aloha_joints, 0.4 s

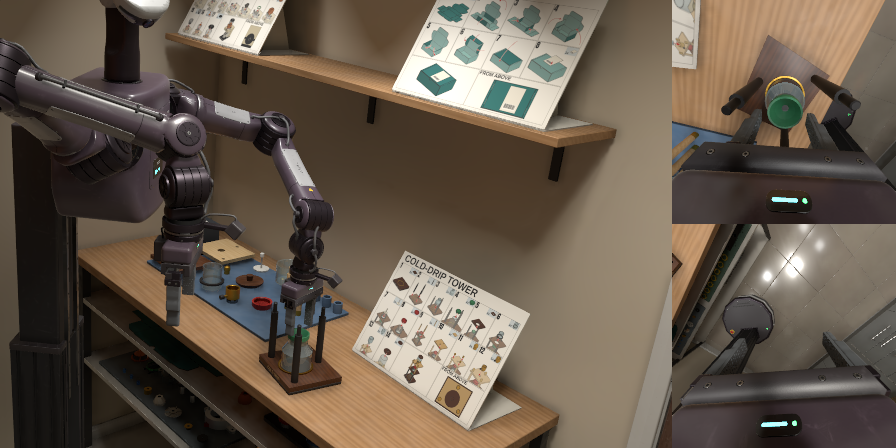R joints 31 129 -30 140 -67 26 125, 269 -397 416, 0 0 -100, 0 -100 0, 110. L joints 77 26 -111 86 -63 -10 116, 458 113 134, 0 0 -100, -56 -83 0, 64. Torso joints 918. Base. Camera 502 -1574 997, 1 94 -33, 99 2 10
[1.346, 0.460, -1.933, 1.506, -1.092, -0.178, 2.022, 0.58, 0.534, 2.251, -0.525, 2.437, -1.178, 0.446, 2.174, 1.00, 0.918, 0.000, 0.000, 0.000]

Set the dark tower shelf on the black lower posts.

[1.369, 0.604, -1.900, 1.556, -1.114, -0.161, 2.048, 0.63, 0.533, 2.251, -0.523, 2.437, -1.179, 0.446, 2.175, 1.00, 0.918, 0.000, 0.000, 0.000]
